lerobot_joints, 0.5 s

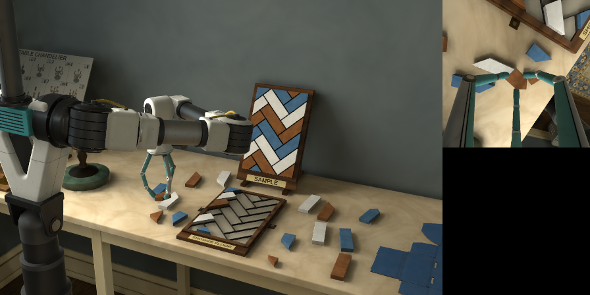R joints 76 44 -85 108 -99 94 66, 423 -141 60, -9 -7 -99, -100 5 8, 38, tips 0 -25 199, 20 12 199, -24 14 199. Torso joints 391. Base. Camera -964 -1072 916, 82 42 -38, 46 -89 0
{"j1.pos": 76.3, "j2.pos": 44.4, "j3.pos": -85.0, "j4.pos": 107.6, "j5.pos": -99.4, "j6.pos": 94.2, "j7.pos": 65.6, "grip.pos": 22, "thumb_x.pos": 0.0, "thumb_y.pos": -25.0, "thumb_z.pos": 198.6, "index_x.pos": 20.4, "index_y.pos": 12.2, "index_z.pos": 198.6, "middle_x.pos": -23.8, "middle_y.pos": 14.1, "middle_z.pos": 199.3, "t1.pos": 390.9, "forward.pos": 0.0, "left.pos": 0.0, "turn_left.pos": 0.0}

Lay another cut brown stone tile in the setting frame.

{"j1.pos": 74.2, "j2.pos": 64.7, "j3.pos": -85.0, "j4.pos": 114.7, "j5.pos": -98.8, "j6.pos": 95.2, "j7.pos": 69.6, "grip.pos": 13, "thumb_x.pos": 0.0, "thumb_y.pos": -13.3, "thumb_z.pos": 195.7, "index_x.pos": 4.4, "index_y.pos": 5.2, "index_z.pos": 193.6, "middle_x.pos": -5.8, "middle_y.pos": 5.1, "middle_z.pos": 193.3, "t1.pos": 390.8, "forward.pos": 0.0, "left.pos": -0.2, "turn_left.pos": 0.0}
